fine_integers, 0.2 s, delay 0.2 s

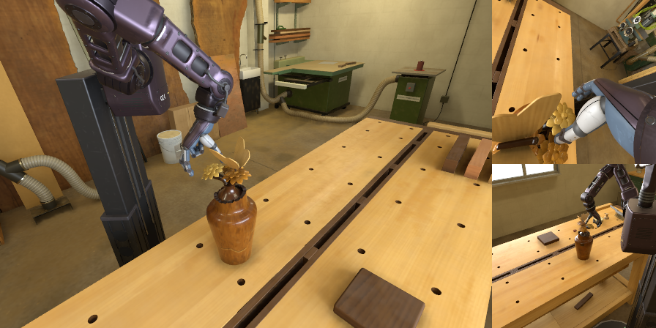R 295 -311 300, 28 0 -96, -94 -19 -28, 72, tips 12 -3 105, 20 81 106, 5 82 106, -9 34 55, -18 33 49. Camera 413 -886 607, -3 88 -47, 100 1 -4
29452,-31147,30007,-22692,18718,-3208,7215,1240,-309,10488,1967,8135,10563,517,8195,10565,-853,3386,5505,-1803,3339,4900

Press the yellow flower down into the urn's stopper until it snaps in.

28357,-31166,30270,-20949,21483,-2802,7257,1248,-294,10492,1965,8204,10554,516,8176,10566,-854,3391,5474,-1803,3339,5000
